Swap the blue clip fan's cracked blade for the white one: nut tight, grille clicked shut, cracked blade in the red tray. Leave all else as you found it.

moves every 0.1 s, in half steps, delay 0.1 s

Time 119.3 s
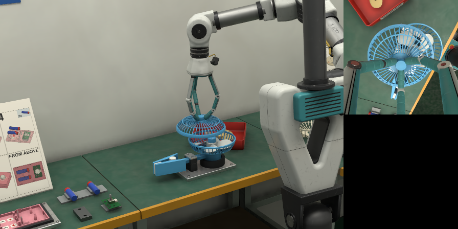C520 R523664690499600500531501405018t500484699i514508699m487508699e611575695

R536526479
R512520490
R502512494
Ri483492494m515490494
hold
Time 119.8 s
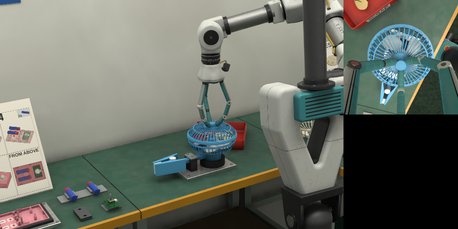C520 R528667687500600500531500405018t500485698i514508699m487508699e614576696

hold
hold
R499500497498500499500
R497504497
R497508497
R497510497
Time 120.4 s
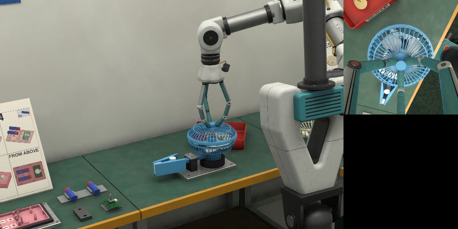C520 R527668687500600499531499405018t500485698i514508699m487508699e614577696

R499512497
R499512497
R499514497
R499512497
R499512497
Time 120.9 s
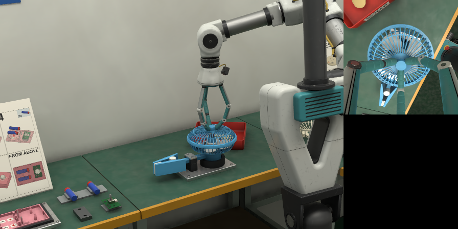C520 R527670687500600499531499405018t500485698i514508699m487508699e613578697

R499518497
R499522497
R499526497
R499530497i485491494
R498500499
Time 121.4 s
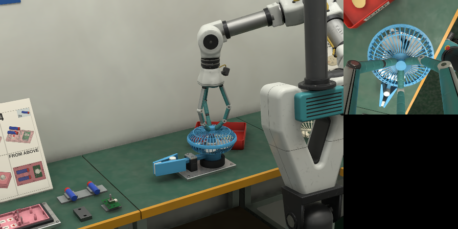C520 R527671687500600499531499405018t500485698i514508698m487508698e613578697

hold
hold
hold
hold
hold
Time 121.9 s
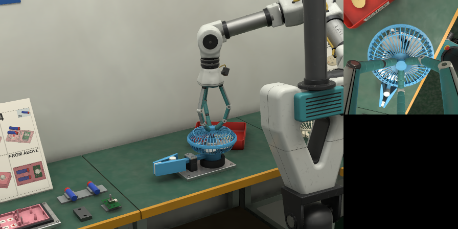C520 R527671687500600499531499405018t500485698i514508698m487508698e613579697

R500498496
R500496496
R500494496
hold
hold
R499492497t500506498i492496497m508495497
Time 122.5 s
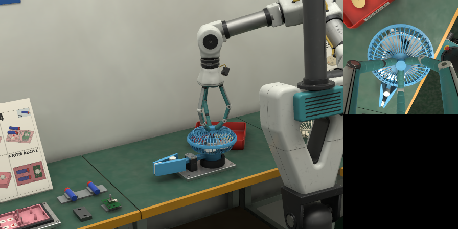C520 R527671687500600499531499405019t500484698i514508698m487508699e614578697

R499488497t500501500i500501500m500501500
R499476497t500499500i501501500m499501500
R500458496502500501500t500499500i501500500m499501500
R502436494506500507500t500498500i502500500m498501500
R505418493513500516500t500492500i507504500m492504500
R513404488528500534500t500486501i512507501m487507501
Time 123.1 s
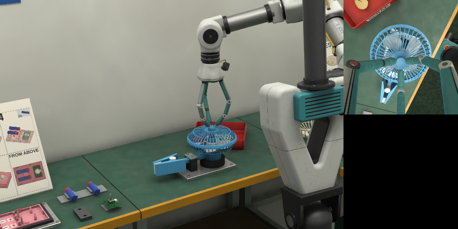C520 R527662687497600502531502405028t500480699i518510698m483510699e617574695

R523404479538500546500t500484501i513508501m486508501
R533426470534500545500e617448467
R536454466524500532500
R526480476i502501500
R511494487504500506500
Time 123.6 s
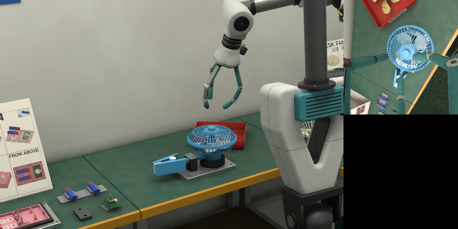C520 R531648684472594521527529408058t500464700i531518699m469518700e637564689

R502498494
hold
hold
hold
hold
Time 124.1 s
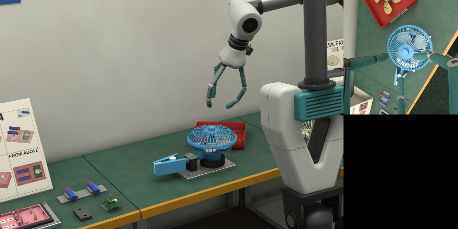C520 R532647683471593522527530408059t500464700i531518699m469518700e637564689

hold
hold
hold
hold
hold
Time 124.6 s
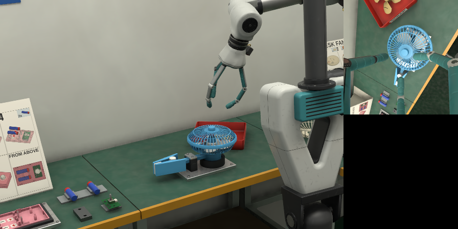C520 R532648684471593522527530408059t500464700i531518699m469518700e637564689

done
